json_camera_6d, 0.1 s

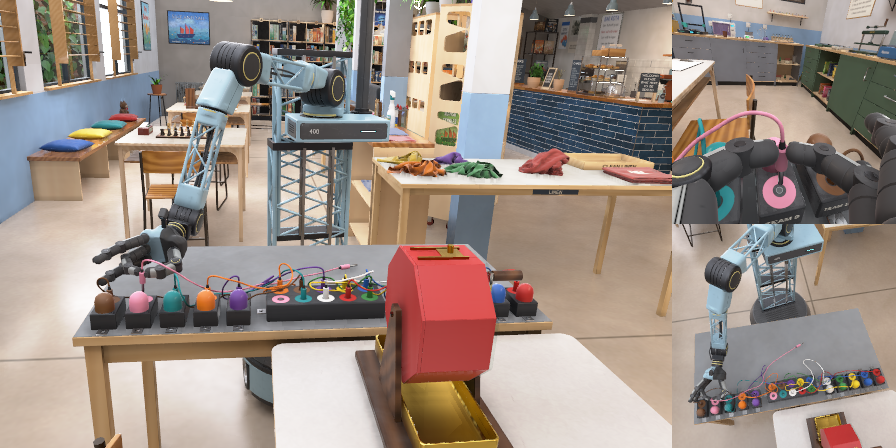R -457 116 1232, -13 47 -87, -99 -11 8, 6, tips 0 -17 158, 30 95 176, 0 12 160, -30 94 176. Base. Camera 614, 4 -95 -31
{"arm": {"position": [-0.457, 0.116, 1.232], "rotation": [0.058, -0.876, -0.479, -0.990, -0.112, 0.084], "gripper": 0.006, "thumb": [0.000, -0.017, 0.158], "index": [0.030, 0.095, 0.176], "middle": [0.000, 0.012, 0.160], "ring": [-0.030, 0.094, 0.176]}, "base": [0.000, 0.000, 0.000]}

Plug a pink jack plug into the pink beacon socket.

{"arm": {"position": [-0.456, 0.119, 1.233], "rotation": [0.056, -0.877, -0.477, -0.990, -0.111, 0.088], "gripper": 0.000, "thumb": [0.000, -0.014, 0.156], "index": [0.030, 0.094, 0.177], "middle": [0.000, 0.006, 0.157], "ring": [-0.030, 0.094, 0.176]}, "base": [0.000, 0.000, 0.000]}
